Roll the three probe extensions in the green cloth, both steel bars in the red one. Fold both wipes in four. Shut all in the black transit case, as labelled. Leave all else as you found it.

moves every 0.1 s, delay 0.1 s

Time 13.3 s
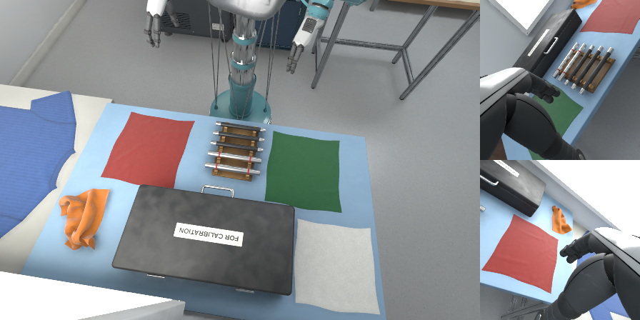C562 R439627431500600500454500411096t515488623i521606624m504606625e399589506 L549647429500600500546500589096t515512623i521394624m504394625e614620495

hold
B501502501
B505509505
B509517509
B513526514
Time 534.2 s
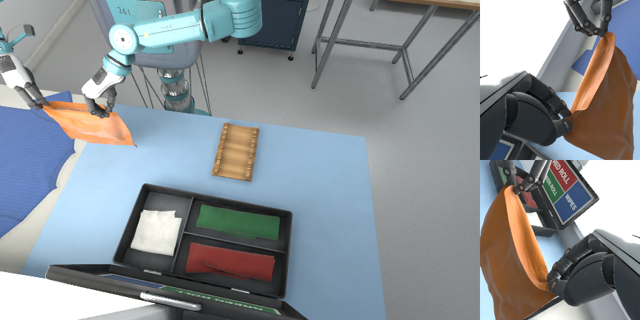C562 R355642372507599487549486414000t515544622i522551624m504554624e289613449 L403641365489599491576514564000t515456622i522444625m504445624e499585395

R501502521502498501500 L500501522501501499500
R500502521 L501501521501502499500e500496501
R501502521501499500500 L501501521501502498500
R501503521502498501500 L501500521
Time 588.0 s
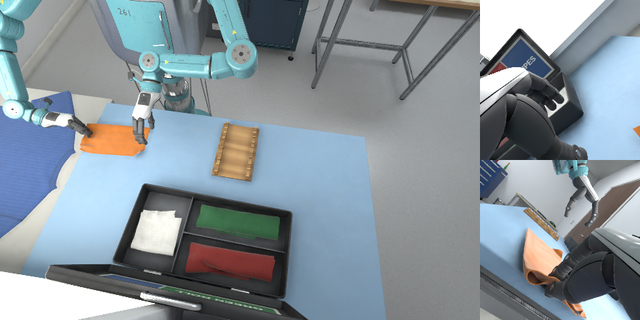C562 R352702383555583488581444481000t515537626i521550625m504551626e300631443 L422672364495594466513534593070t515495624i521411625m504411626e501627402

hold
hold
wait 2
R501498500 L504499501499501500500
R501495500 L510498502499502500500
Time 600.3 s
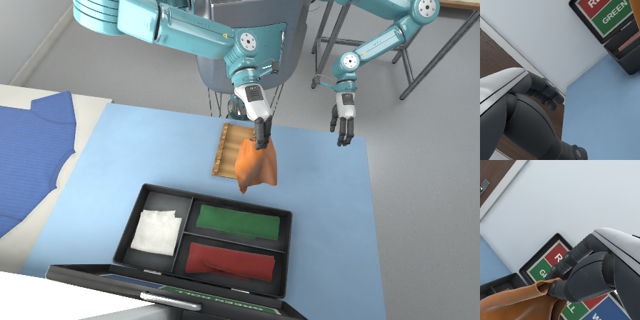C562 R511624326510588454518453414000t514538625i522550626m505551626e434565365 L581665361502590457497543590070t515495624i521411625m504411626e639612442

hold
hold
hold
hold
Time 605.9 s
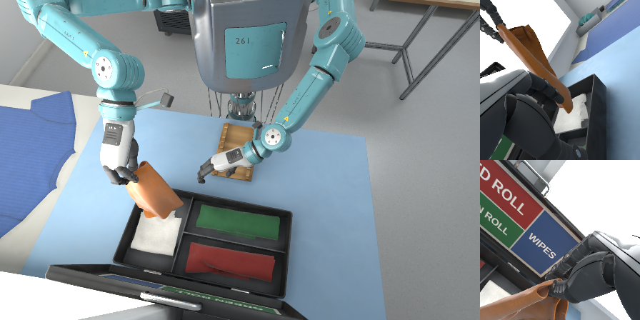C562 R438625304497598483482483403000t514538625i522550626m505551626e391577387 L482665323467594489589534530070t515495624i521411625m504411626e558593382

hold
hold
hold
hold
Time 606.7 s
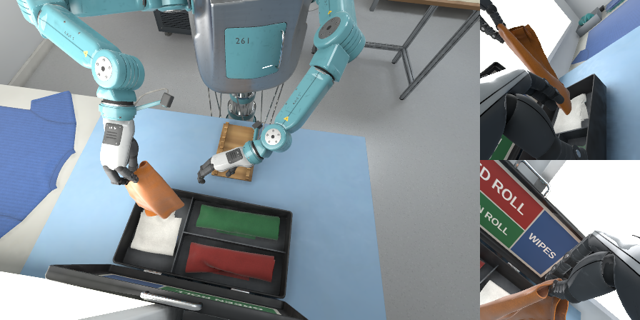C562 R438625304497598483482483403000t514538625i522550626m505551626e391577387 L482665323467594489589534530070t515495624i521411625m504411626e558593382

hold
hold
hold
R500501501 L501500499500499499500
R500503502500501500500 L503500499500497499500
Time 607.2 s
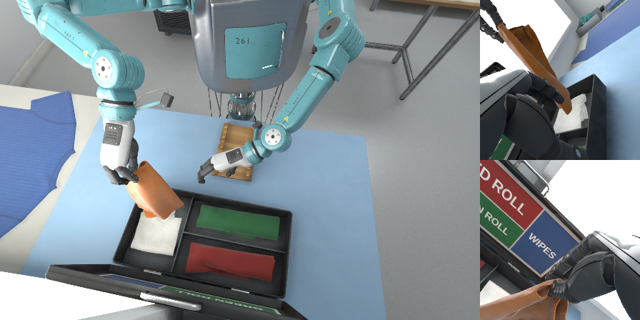C562 R438625304497598483482483403000t514538625i522550626m505551626e391577387 L482665323468594489589534530070t515495624i521411625m504411626e558593382

R499506504501502500500 L504501498501496499500e506499500
R499508506501502500500 L506501496501495498500e507501499
R499509507501503499500 L508502495501494498500e506498500
R499509508501504499500 L509501496501493498500e504495499
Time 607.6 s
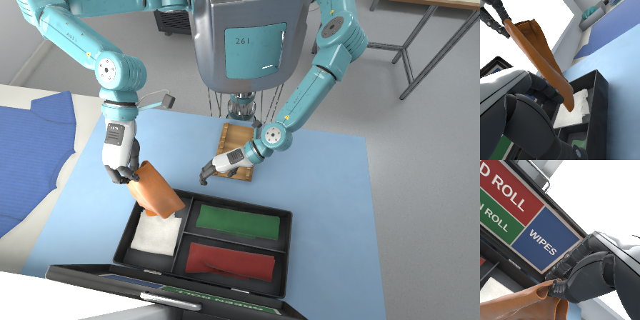C562 R438628306496599484480483403000t514538625i522550626m505551626e390578387 L484666322470595488588532536070t515495624i521411625m504411626e560592381

R499510508501504500500 L508502496501493497500e503495500
R499511508501503500500 L508502495501493497500e502496500
R499511508501503500500 L509502495501493498500e501495500
R499511507501503500500 L509501495501493498500e500494500
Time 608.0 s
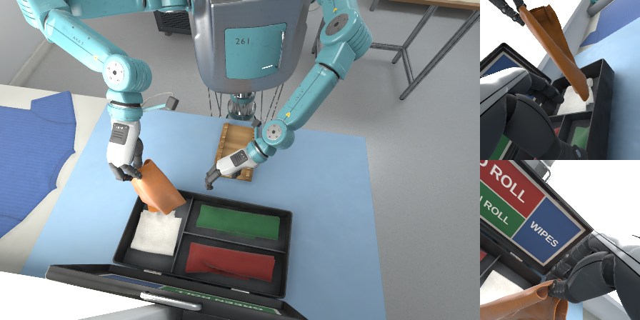C562 R437632309496599485474485404000t514538625i522550626m505551626e389579388 L488667320475596487584528546070t515495624i521411625m504411626e561590381

R500512506502503500500 L507501496501493498500e499495500
R500513505e499508499 L506502496501494498500e499496501
R500511503501501500500e498510500 L505501497501496498500e499497501
R499510502 L503501498501497499500
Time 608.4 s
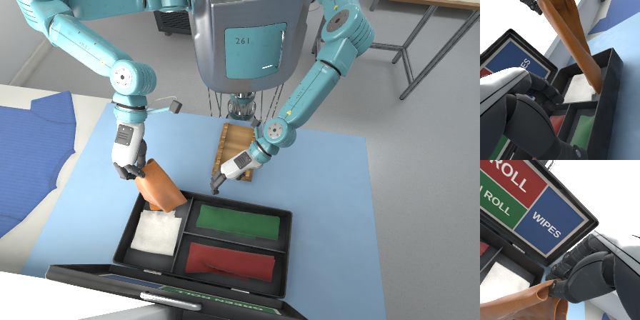C562 R437637312496599487471487405000t514538625i522550626m505551626e389582387 L491667318479597486580525554070t515495624i521411625m504411626e561589381

R500507502
R500505501501500499500
R500503498
R499502496500500500500
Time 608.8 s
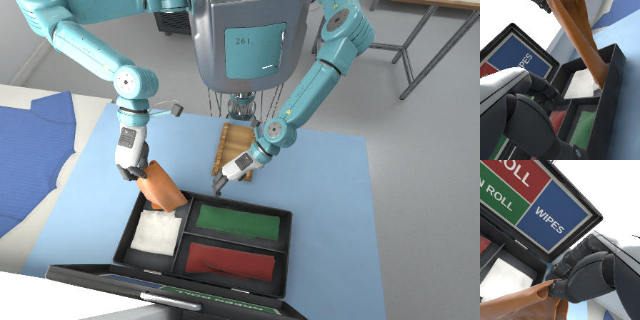C562 R437640312497599489471488405000t514538625i522550626m505551626e389583387 L492667317480597486579524556070t515495624i521411625m504411626e561588382

R499502493
R499503490
R499504488500499500500
R499505487
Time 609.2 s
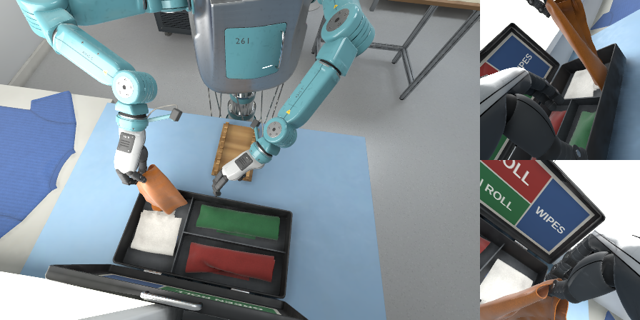C562 R437641309496599488471488405000t514538625i522550626m505551626e390583385 L492667317480597486579524556070t515495624i521411625m504411626e561588382

R499506487
R499507487499499500500
R499507487
R498508488499499500500
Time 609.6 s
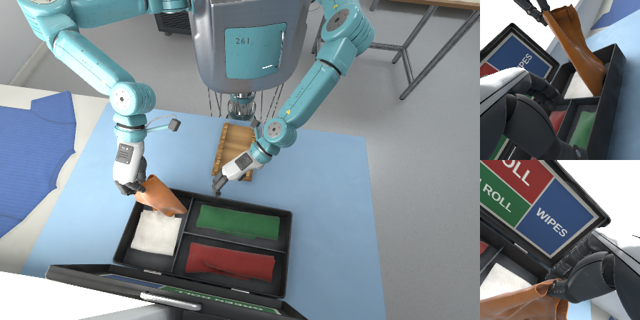C562 R436644303496599488472487405000t514538625i522550626m505551626e393584382 L492667317480597486579524556070t515495624i521411625m504411626e561588382

R499508489498499500500
R499509489
R499509489499498500500
R499509488499498501500
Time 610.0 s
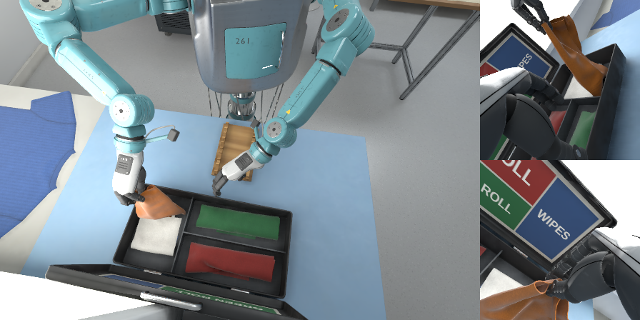C562 R436648298496599486474486405000t514538625i522550626m505551626e394586380 L492667317480597486579524556070t515495624i521411625m504411626e561588382

R499509489499499501500
R500509489498499500500
R499509489
R499509488499499500500
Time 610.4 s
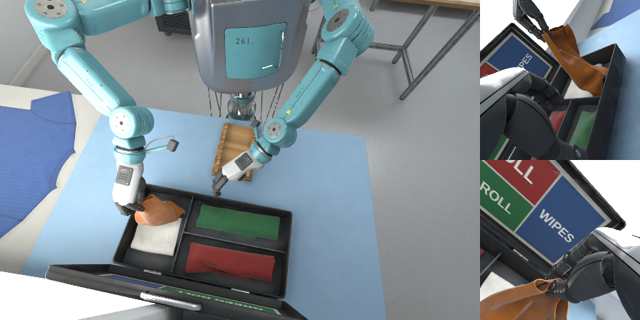C562 R435652293496599484476484404000t514538625i522550626m505551626e397587377 L492667317480597486579524556070t515495624i521411625m504411626e561588382

R499509489499499500500e507501493
R499509489499499500500
R499508489499499500500
R498509489499499500500
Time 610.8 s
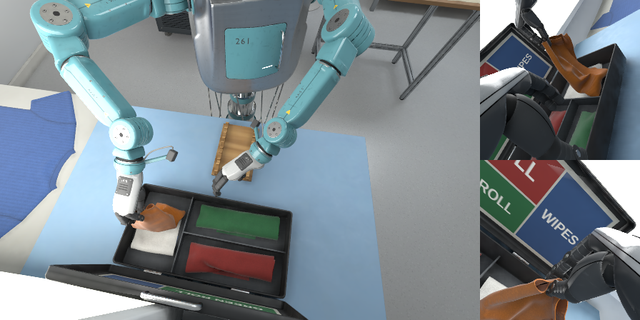C562 R435656288496598483477483404000t514538625i522550626m505551626e400588375 L492667317480597486579524556070t515495624i521411625m504411626e561588382

R498510488499499501500
R499509488499499501500
R499509489499499500500
R499509489499499500500
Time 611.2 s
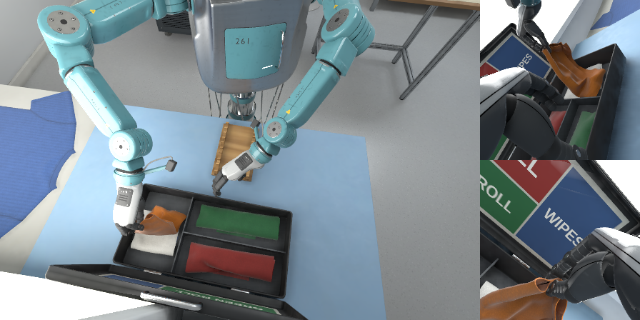C562 R434659283496598482479481404000t514538625i522550626m505551626e403591372 L492667317480597486579524556070t515495624i521411625m504411626e561588382

R499509489499499500500
R499509488
R499509489499499500500
R498509489
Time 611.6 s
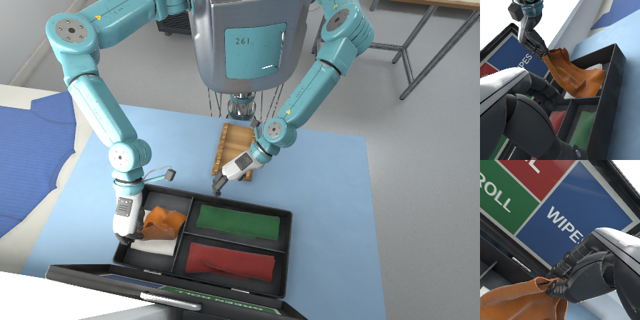C562 R434664278496598481480481404000t514538625i522550626m505551626e406593369 L492667317480597486579524556070t515495624i521411625m504411626e561588382

R498509489499499500500
R499508489
R499508490499499500500
R499507491
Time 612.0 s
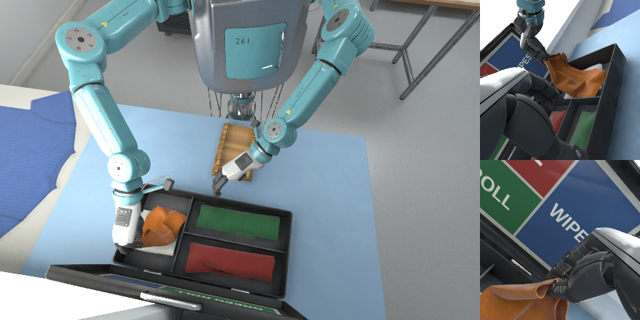C562 R433667274496598480481480404000t514538625i522550626m505551626e410596367 L492667317480597486579524556070t515495624i521411625m504411626e561588382

R499506493
R500503495
hold
hold
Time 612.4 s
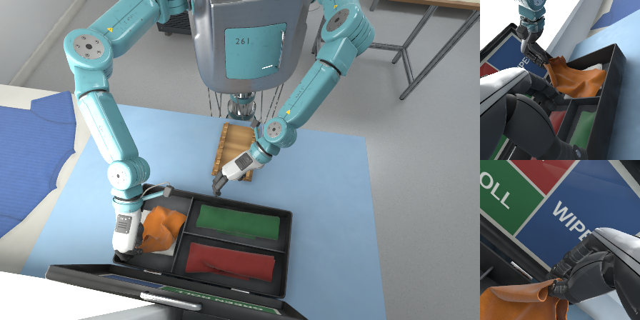C562 R433669271497598479482479404000t514538625i522550626m505551626e412598366 L492667317480597486579524556070t515495624i521411625m504411626e561588382

R500500500
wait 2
R500500499499499501500
R499499498498499501500
R499499497497500500500
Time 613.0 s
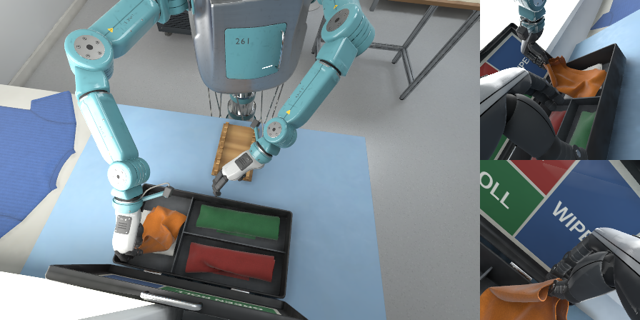C562 R433669271496598478483478404000t514538625i522550626m505551626e412598366 L492667317480597486579524556070t515495624i521411625m504411626e561588382

R499498496496500500500e500500500
R499497496495500501500
R499496495494500501500
R498497494494500501500
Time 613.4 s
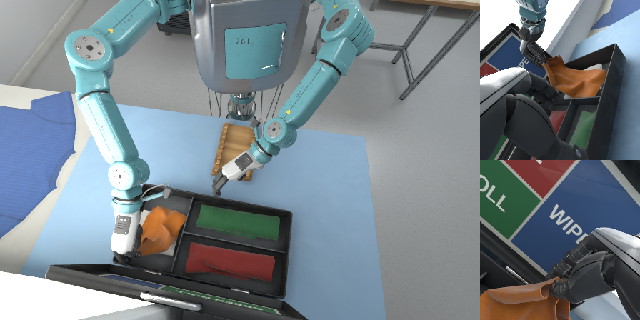C562 R432668269495596472483472406000t514538625i522550626m505551626e412599366 L492667317480597486579524556070t515495624i521411625m504411626e561588382

R498497494493500501500
R499496495493501501500
R499497495494500501500
R498497495494500501500
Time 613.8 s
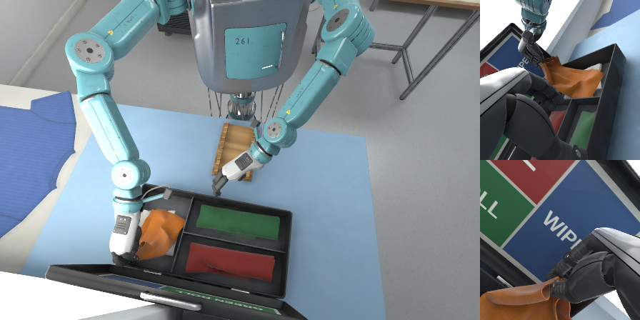C562 R432667266493593463483463409000t514538625i522550626m505551626e411601367 L492667317480597486579524556070t515495624i521411625m504411626e561588382

R498498495495500501500
R499498496496500501500
hold
R500500499499500500500
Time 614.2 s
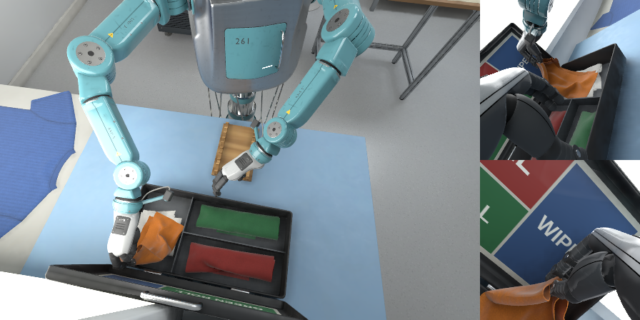C562 R431665264492590457484456411000t514539625i522550626m505551626e411603367 L492667317480597486579524556070t515495624i521411625m504411626e561588382

hold
R500500500
hold
hold
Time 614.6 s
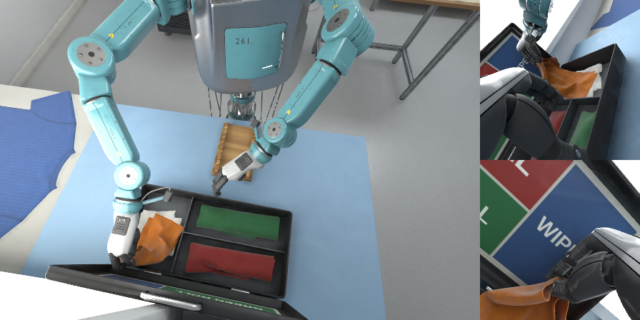C562 R431666264492590457484456412000t514539625i522550626m505551626e411603367 L492667317480597486579524556070t515495624i521411625m504411626e561588382

hold
hold
hold
hold
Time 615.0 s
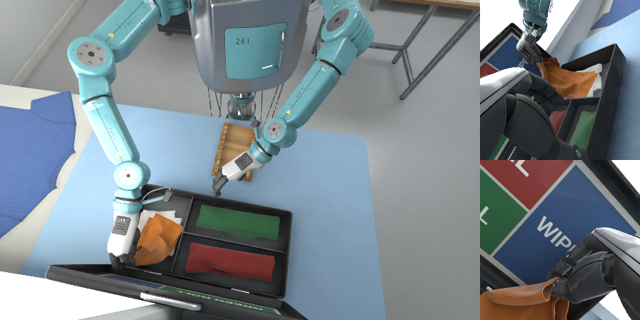C562 R431665264492590457484456412000t514539625i522550626m505551626e411603367 L492667317480597486579524556070t515495624i521411625m504411626e561588382

hold
R500502500
R500504500500501500500
R500507500
R500508500500501500500
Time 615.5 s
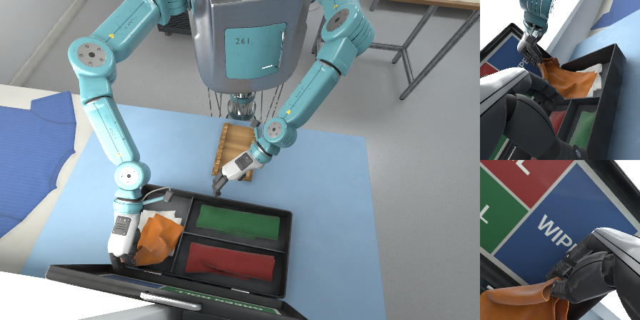C562 R431667264492590457483456412000t514539625i522550626m505551626e412604367 L492667317480597486579524556070t515495624i521411625m504411626e561588382

R500510500500502500500
R500512500
R500512500500502500500e507505497
R500512500
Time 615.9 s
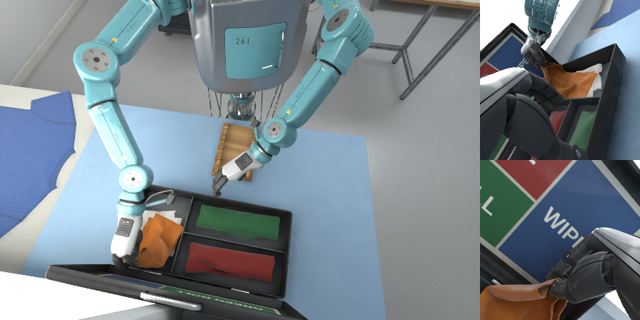C562 R431671264491590457482456412000t514539625i522550626m505551626e414607366 L492667317480597486579524556070t515495624i521411625m504411626e561588382

R501511502500502500500
R501511506500502500500
R502507509501502500500
R502504511502502500500
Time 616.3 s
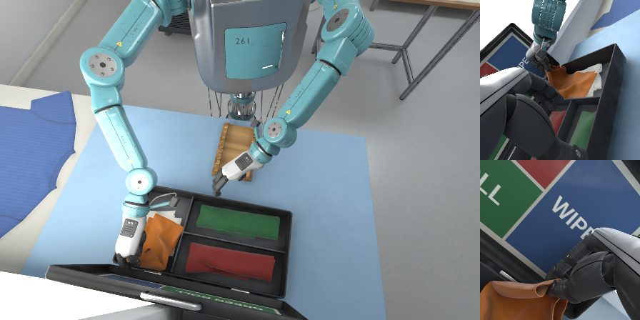C562 R431676265490590458479456413000t514539625i522550626m505551626e414609366 L492667317480597486579524556070t515495624i521411625m504411626e561588382

R503502511502502500500
R503502511502502499500
R503503511
R503504511500501500500
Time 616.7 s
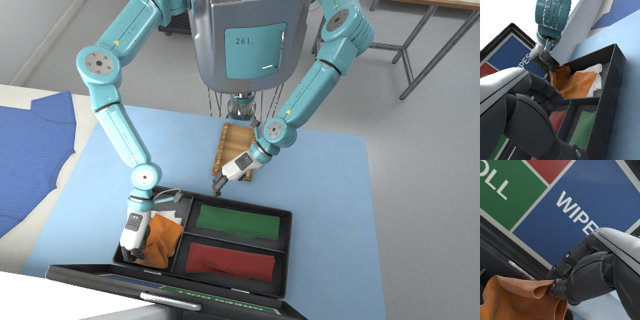C562 R432677270490591460476459412000t514539625i522550626m505551626e412608367 L492667317480597486579524556070t515495624i521411625m504411626e561588382

R503505512
R503504511
R503505511499501500500
R503506510e498500501
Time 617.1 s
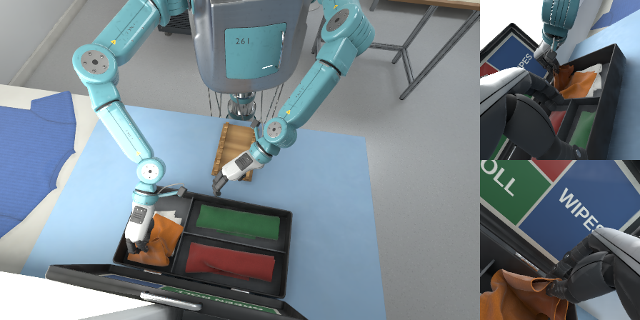C562 R434679275489591460475458412000t514539625i522550626m505551626e409609369 L492667317480597486579524556070t515495624i521411625m504411626e561588382

R503507510
R504507510
R502508510499501500500
R502508509
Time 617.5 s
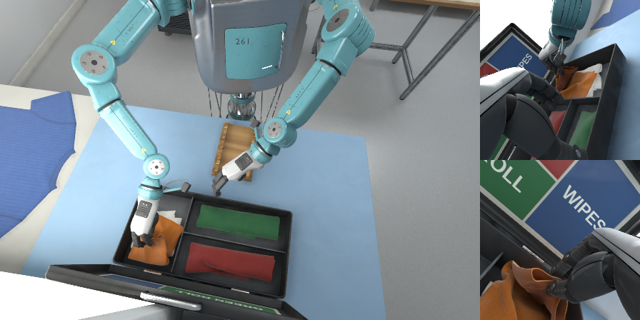C562 R435682279489591459475458413000t514539625i522550626m505551626e409610369 L492667317480597486579524556070t515495624i521411625m504411626e561588381

R502509508499500501500
R503510508498500501500
R502509507
R502508506499500500500
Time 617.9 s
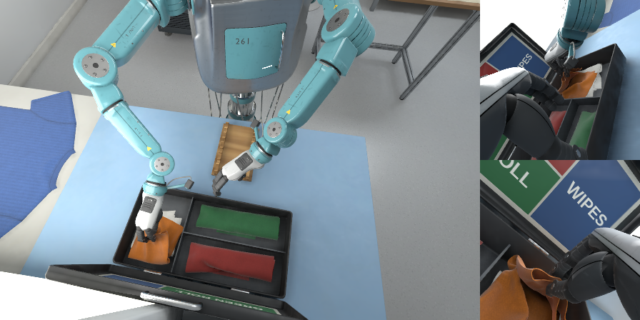C562 R436686283487589457475455414000t514539625i522550626m505551626e408612370 L492667317480597486579524556070t515495624i521411625m504411626e561588381

R501506504
R501505503
hold
hold
